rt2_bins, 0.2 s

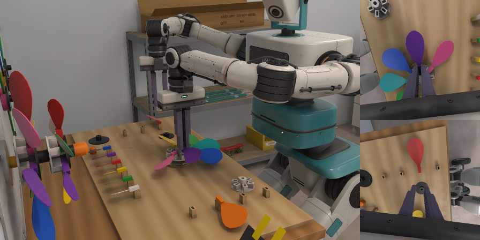R 411 -265 130, 2 6 -100, -95 32 0, 22. L 458 34 84, 0 0 -100, 100 -2 0, 8. Base. Camera 884 1029 533, -37 -87 -33, -91 40 -4

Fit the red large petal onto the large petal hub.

0 126 103 99 129 127 174 212 128 127 128 129 129 126 239 128 128 128
